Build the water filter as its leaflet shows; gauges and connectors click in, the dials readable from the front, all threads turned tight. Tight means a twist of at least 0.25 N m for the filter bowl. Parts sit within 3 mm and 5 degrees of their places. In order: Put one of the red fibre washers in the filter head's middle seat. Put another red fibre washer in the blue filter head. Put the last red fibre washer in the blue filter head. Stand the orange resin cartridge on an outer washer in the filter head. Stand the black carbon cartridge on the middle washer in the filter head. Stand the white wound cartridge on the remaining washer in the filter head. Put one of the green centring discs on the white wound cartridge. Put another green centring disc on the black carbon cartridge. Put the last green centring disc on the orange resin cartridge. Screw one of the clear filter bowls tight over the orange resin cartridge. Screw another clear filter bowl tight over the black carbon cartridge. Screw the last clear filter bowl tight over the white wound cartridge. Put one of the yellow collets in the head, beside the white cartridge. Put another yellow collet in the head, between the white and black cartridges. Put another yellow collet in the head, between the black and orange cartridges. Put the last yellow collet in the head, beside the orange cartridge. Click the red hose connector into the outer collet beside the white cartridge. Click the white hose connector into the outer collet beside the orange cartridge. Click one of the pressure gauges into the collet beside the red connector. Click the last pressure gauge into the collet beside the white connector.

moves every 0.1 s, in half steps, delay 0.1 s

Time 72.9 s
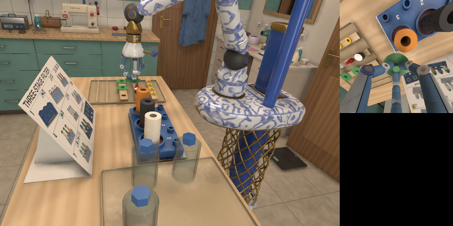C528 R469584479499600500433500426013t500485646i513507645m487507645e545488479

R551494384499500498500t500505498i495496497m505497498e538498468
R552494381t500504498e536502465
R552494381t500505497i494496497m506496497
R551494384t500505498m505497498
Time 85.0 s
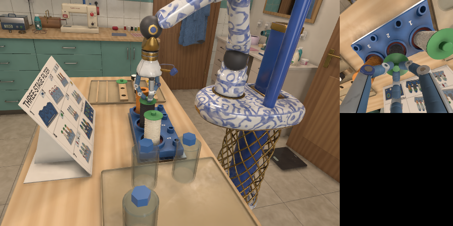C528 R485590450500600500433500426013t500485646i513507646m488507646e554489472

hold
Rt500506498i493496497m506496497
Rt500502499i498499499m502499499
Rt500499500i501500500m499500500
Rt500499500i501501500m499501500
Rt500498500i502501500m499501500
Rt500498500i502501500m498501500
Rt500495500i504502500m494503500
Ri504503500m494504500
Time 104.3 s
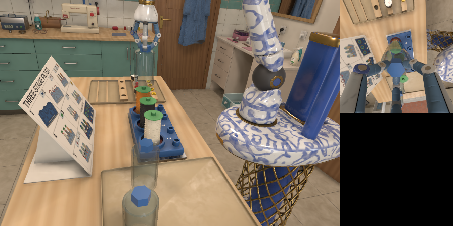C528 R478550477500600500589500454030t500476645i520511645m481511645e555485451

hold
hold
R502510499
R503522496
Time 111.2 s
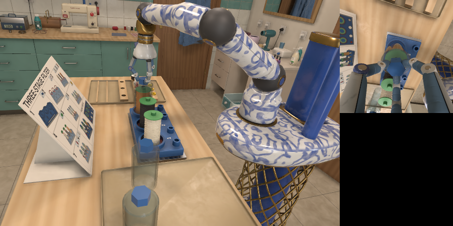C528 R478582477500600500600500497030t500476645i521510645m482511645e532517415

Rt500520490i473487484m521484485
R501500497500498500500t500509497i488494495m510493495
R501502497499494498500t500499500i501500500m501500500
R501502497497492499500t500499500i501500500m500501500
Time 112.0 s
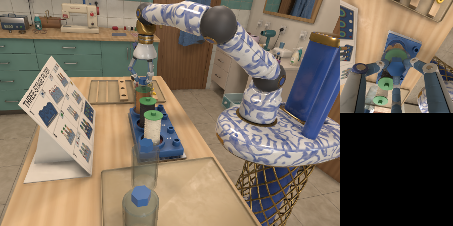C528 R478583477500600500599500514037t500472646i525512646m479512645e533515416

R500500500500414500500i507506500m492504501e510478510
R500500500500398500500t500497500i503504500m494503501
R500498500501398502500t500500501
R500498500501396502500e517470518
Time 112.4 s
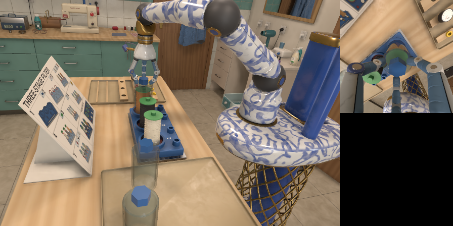C528 R478583476500600500567500575052t500466646i530517646m472516646e535509420

R500498500500396500500
R500500500500396500500
R501500502500396500500i500500501e515472524
R500498500500398500500
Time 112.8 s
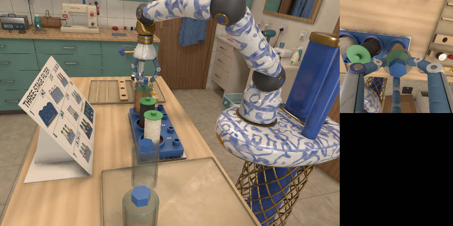C528 R479583477500600500495500600052t500466647i530517646m471517646e539503424

R500498500500398500500
R501498502498396501500e514474526
R500500500498396501500
R500500500500396500500
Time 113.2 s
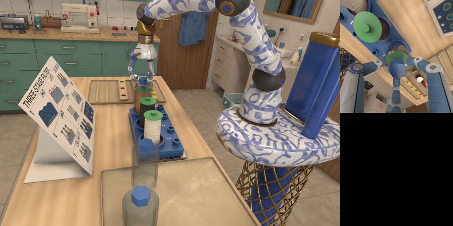C528 R478583477500600500427500568052t500466647i530517647m471517646e542497430

R500498500501396502500
R500498500500396500500e513484525
R500500500500398500500
R500500500500398500500
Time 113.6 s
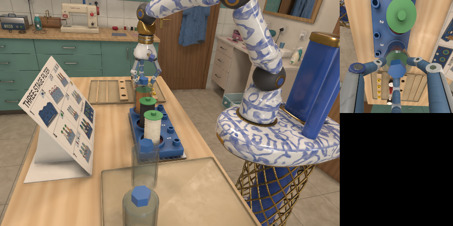C528 R478583476500600500400500498052t500466647i530517647m471517646e545494436

R500498500500396500500
R500498500500396500500e508490523
R500500500500398500500
R500500500500398500500
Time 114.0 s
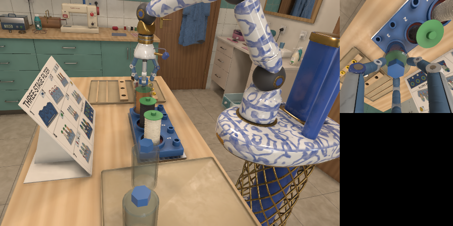C528 R478583476500600500430500429052t500466647i530517647m471517646e547491442

R501498502500396500500
R500498500501396502500
R500500500501396502500e507494517
R500500500500398500500
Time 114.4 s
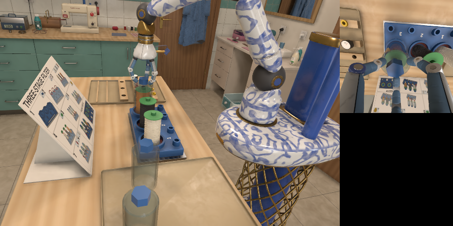C528 R478583477499600500500500400052t500466647i530517647m471517646e549489447

R500500500500400500500
R500498500500432500500
R500498500500472500500
hold
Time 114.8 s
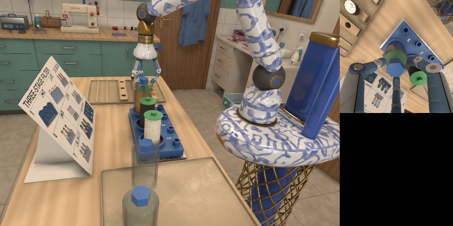C528 R478583476500600500548500412052t500466647i530517647m471517646e549489450

hold
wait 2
Rt500505500i495497500m503498501
Rt500511500i491494500m508495501
Rt500509500i492495500m507496500
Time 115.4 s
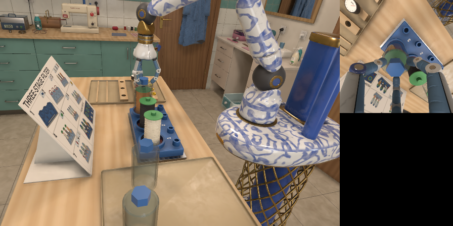C528 R478583476500600500548500412044t500471647i526515647m474515647e549489450

Rt500507498i491495497m509495497
Rt500514493i483490491m517490491
Rt500523488i474485483m526485483
R502500499500516500500t500525486i472484481m528484481
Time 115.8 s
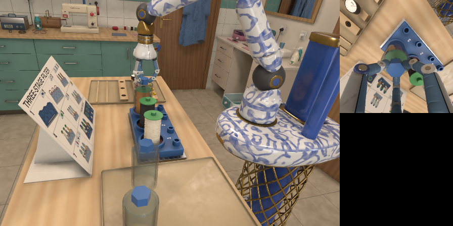C528 R478583477500600500548500412030t500475646i519511645m480511645e549489450

R502498499500558500500t500524487i473485482m527484482
R502498499500594500500t500524488
R502498499500608500500e493506474
R502498499500608500500
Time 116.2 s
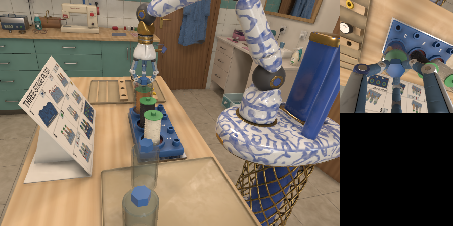C528 R478583477500600500491500400030t500476645i519511645m480512645e548489447

R504498498500610500500
R504498498498612501500
R504498498497610499500e491510471
R504498498499608498500
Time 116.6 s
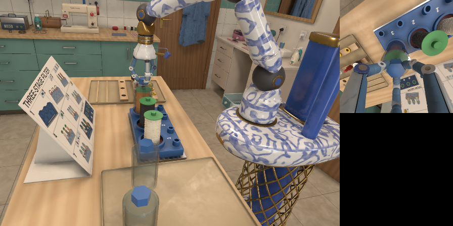C528 R478583477499600500422499437030t500476645i519512645m480512645e546491442

R504498498499612498500
R504498498500612500500
R504498498500610500500i474483483m527482482e489516467
R505498497499608498500
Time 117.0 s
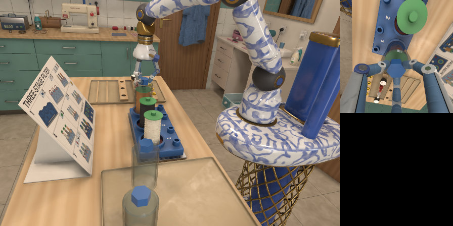C528 R478583477499600500401499514030t500477645i519512645m480513645e544494435

R505498497499610498500
R505498497500610500500e486522466
R504498495500610500500
R504500495499610498500
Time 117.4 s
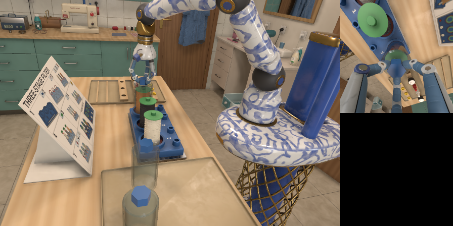C528 R478583477499600500442499581030t500477645i519512645m481513645e541499429

R504500495499610498500
R503500496500610500500t500521489i473482482e485530467
R504498495500610500500
R504500495499610498500
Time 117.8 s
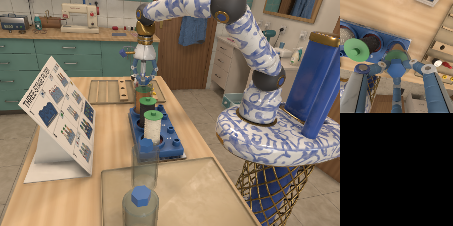C528 R478583477499600501518499598030t500477645i520512645m481513645e538505423

R503500496497612499500e482536475
R503498496498610501500
R503498496500608500500i471484481m524480482
R503500496499610498500e484536479
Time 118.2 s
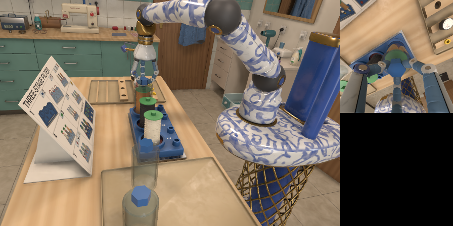C528 R478583477499600500584500554030t500476645i521511645m482512645e534512418

R502500495499610498500
R502498495499594498500
R502498495498552501500
R503498496498516501500
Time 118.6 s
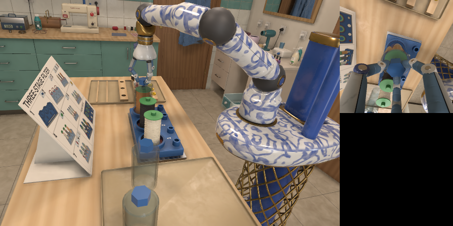C528 R478584477500600500600500494030t500476645i520510645m482512645e532517415

hold
Rt500524488i472486482m524482483
R502500499500500500500
hold
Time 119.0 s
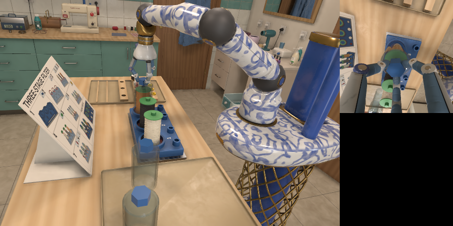C528 R478584477499600500600501493030t500476645i520510645m481511645e532517415

hold
hold
R500500500500500500500
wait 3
R501498497500498500500t500519491i477488487m520485487
R502498495499494498500t500508497i491495496m508494496
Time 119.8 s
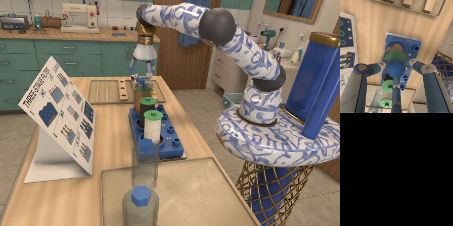C528 R478584477499600500600501494030t500476645i520511645m481511645e532517415

R502498495499492498500t500499500i500500501m500501500
R501498497500488500500t500499500i501501500m499501500
R501500497500476500500t500499500i501501500m499501500
R501500497500460500500t500499500i501501499m498501500
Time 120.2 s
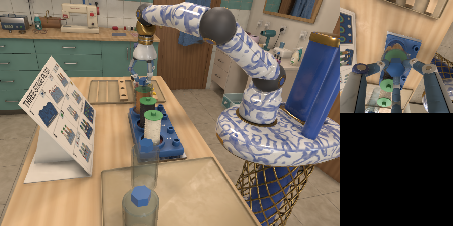C528 R478583477500600500600500504035t500473646i523512646m480512645e532516416

R500500500500434500500t500496500i504502500m495503501
R500500500498410501500t500493500i506503500m493504501e512474514
R500500500498400501500t500492500i507504501m493504501
R500500500500398500500t500496500i506503501
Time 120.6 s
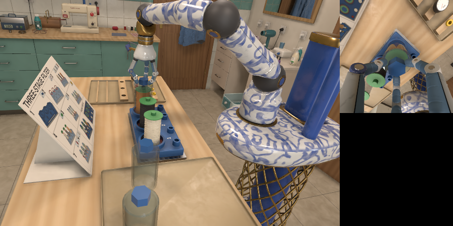C528 R478584476500600500580500560048t500466646i528516646m474516646e535511419

R500498500501398502500t500500501i503501501e514472517
R500498500501398502500t500502500i500500501
R500498500500396500500t500501500i499500500
R501498502500394500500
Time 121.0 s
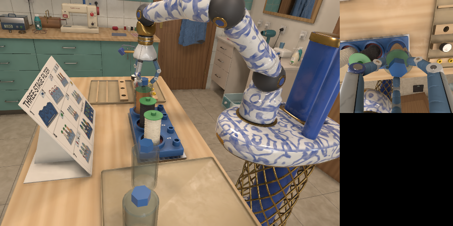C528 R478583476500600500515500599052t500466646i530517647m472517646e538504423

R500498500500396500500e515474524
R500500500500396500500
R500500500500398500500
R501498502501398502500e514478526
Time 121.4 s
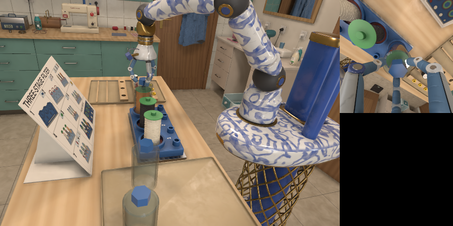C528 R478584477500600500442500581051t500466646i530517647m471517646e541498429

R500498500500396500500
R500500500500396500500
R498500501500396500500
R500498500500398500500e509486525
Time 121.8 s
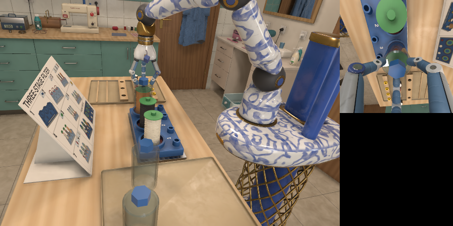C528 R478584477500600500401500517051t500466646i530517647m471517646e544494436

R500498500500398500500
R500500500500396500500
R501500502500396500500
R500498500500396500500
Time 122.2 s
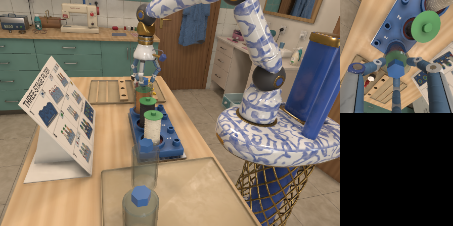C528 R478583477500600500418500443051t500466646i530517647m471517646e546491442

R500498500500398500500e506492520
R500498500500398500500
R500500500500396500500
R500500500500398500500
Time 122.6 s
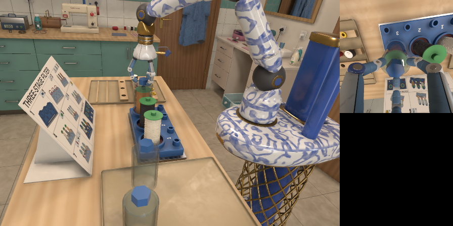C528 R478583477500600500480500402051t500466646i530517647m471517646e548490446

R500500500500396500500
R500500500500404500500
R500498500500438500500
hold
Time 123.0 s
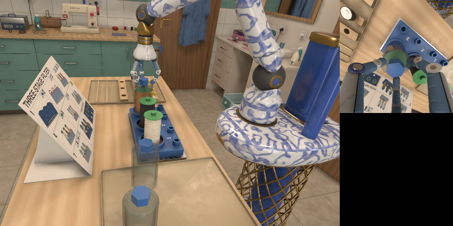C528 R478583477500600500543499410051t500466646i530517647m471517646e549489451

hold
hold
Rt500505500i495497500m504497500
Rt500511500i490494500m509495500
Rt500511500i490494500m509494500
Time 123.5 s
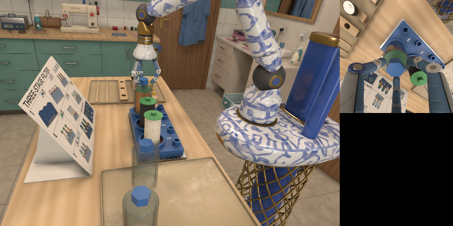C528 R478583476500600500544499410047t500468646i527516647m473516646e549489451

Rt500503499i495497498m504497499
Rt500510495i488493493m512493494
Rt500519490i478487486m522487486
Rt500525487i473484482m528484481
